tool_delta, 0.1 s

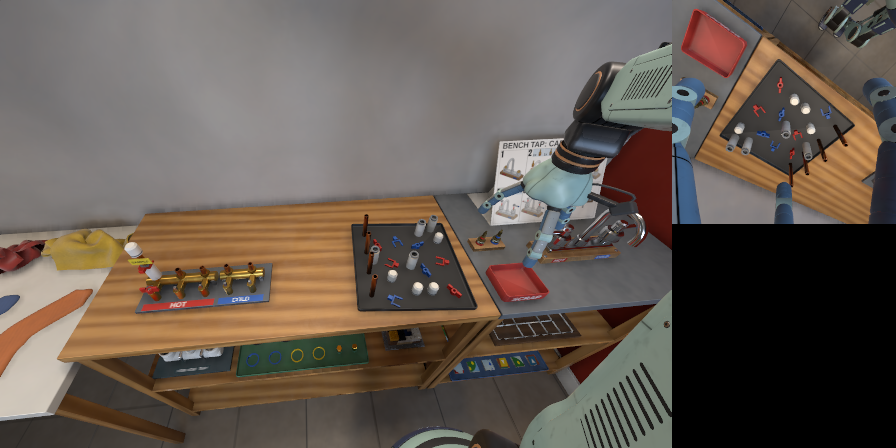R 373 375 359, 0 100 0, -98 0 -18, 142, tips 0 -82 147, 71 41 147, -71 41 147. Base. Head -11 45. Camera 1561, 0 71 71, 100 0 0

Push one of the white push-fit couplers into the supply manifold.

R500500500500500500500 B510532488
